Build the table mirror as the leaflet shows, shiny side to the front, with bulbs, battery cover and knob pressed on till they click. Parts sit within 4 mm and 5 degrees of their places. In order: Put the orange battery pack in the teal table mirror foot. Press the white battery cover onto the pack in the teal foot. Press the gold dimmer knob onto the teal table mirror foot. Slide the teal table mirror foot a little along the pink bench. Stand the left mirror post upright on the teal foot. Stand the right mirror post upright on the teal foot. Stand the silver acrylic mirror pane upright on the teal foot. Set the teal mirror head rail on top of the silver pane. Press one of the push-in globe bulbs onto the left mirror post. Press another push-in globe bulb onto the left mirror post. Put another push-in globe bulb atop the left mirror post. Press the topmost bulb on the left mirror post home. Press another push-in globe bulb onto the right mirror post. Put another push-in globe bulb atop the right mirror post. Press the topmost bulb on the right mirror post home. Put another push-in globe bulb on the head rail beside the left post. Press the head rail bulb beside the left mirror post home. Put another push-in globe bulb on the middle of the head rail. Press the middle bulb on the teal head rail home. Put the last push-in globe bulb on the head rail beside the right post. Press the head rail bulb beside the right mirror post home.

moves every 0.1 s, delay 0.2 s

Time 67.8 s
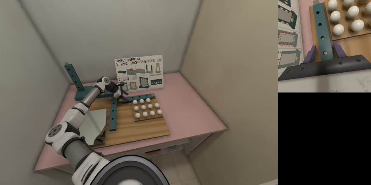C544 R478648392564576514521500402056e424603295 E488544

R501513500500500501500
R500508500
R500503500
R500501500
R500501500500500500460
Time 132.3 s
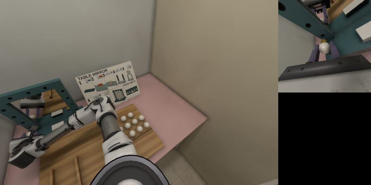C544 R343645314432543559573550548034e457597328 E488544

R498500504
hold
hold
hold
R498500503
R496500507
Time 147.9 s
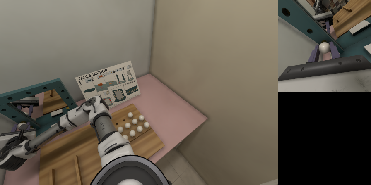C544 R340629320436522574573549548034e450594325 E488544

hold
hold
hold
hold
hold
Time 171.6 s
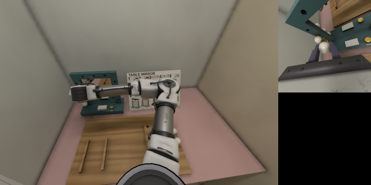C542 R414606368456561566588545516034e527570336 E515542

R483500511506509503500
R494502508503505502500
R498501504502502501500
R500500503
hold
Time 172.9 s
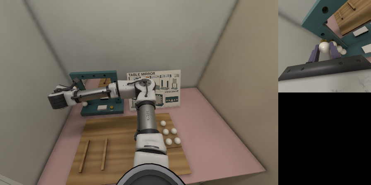C542 R397602375466544583586550509034e506572339 E515542

R499500512e500498500
R499500511e500498500
R499500510e500499500
R499500507e500500500
Re500500500
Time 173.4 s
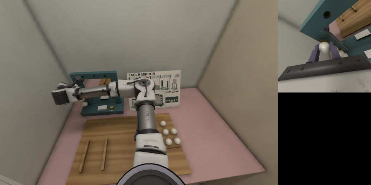C542 R396603382467544583587549509034e506572339 E515542

R500500501
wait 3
R500500503
R499500505
R500501501
R500501496500500500517
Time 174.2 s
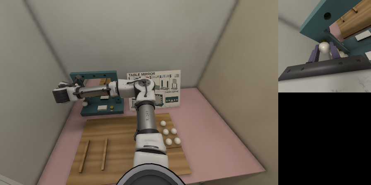C542 R396603383467544583587549509034e506572339 E515542

hold
hold
hold
hold
hold
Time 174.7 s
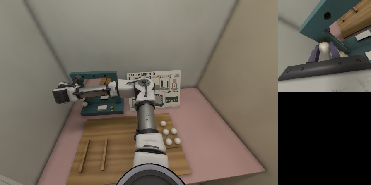C542 R396603383467544584587549509034e506572339 E515542

hold
hold
R502500487
R503499473499500500536
R504494466497500501500
R506488467493500502500e504491499
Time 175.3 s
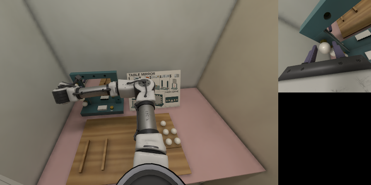C542 R396603381467544583587549509051e506572339 E515542

R508478480488500502500
R508470494484500502500
R506467504482502502500
R503470508481504501500
R501474509482505500500
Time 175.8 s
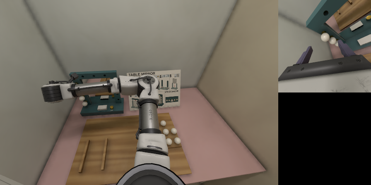C542 R400594368465556575585552500087e509567339 E515542

R499478509483506500500
R499483509483508500500
R498487508483509500500
R498491508484510500500
R498493508485510501500
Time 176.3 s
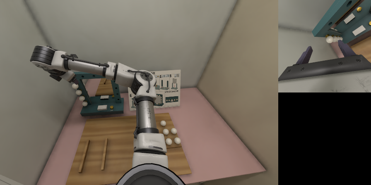C542 R400581373472578556584548474087e503562338 E515542

R499496508486511501500
R499498508486512500500
R499499507487512500500e480492496
R499499507487513501500
R500500507488514501500
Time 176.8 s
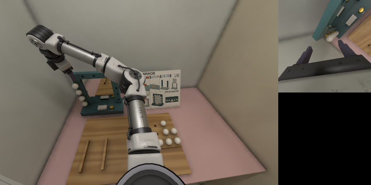C542 R399577377481591536575537445087e491559336 E515542

R500501507488514501500
R500500507489514501500
R500500507490515500500
R500501506491516500500
R500501505491516501500
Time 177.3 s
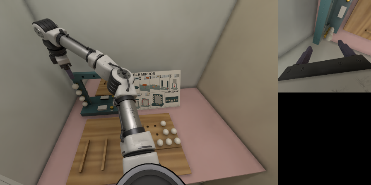C542 R399578381487598518557522421087e481557333 E515542

R501500505491516501500
R501499505492516501500
R500499503493516501500
R500500501493515500500
R499501501495512500500
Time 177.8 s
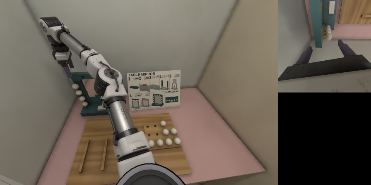C542 R399578384489599506533509406087e470554329 E515542

R499501501497509500500
R499502500498505500500
R500502500499502500500
hold
hold
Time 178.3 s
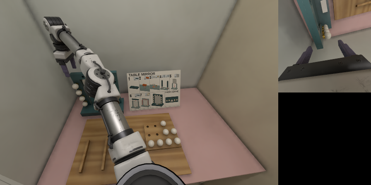C542 R399578385489599498511499401087e464552325 E515542

hold
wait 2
R500506501501500500500
R499513502502500500500
R499521502
R497528501
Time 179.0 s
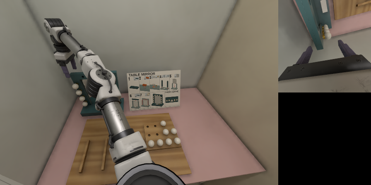C542 R399580385489599499510500401087e466553326 E515542

R496534500e511519509
R496536500
R497532500
R497526500
R498516500
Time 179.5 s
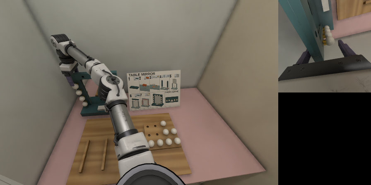C542 R398595385489599500510501401087e471563331 E515542

R499508500500501500470
R500503500
R500502500
hold
hold
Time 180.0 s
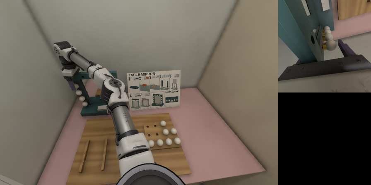C542 R397603385489599500510501400087e472569332 E515542

hold
hold
hold
hold
hold
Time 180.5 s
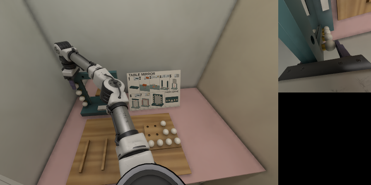C542 R397603385489599499510500400068e472569332 E515542

hold
R500500501501500500518
hold
hold
hold
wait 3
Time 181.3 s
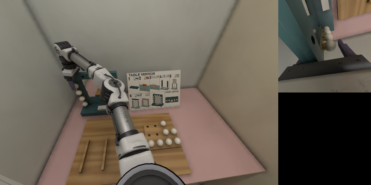C542 R397603385489599499510500400086e472569332 E515542

hold
R501486500
R503472500
R504461499
R505457500500500500460
R505455500
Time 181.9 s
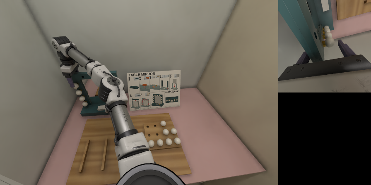C542 R397595385489599500510501400086e471565332 E515542

R506456503501499501500
R512464514505494504500
R519473525509490507500
R529480527510487509500e544498518
R535482519510485508500
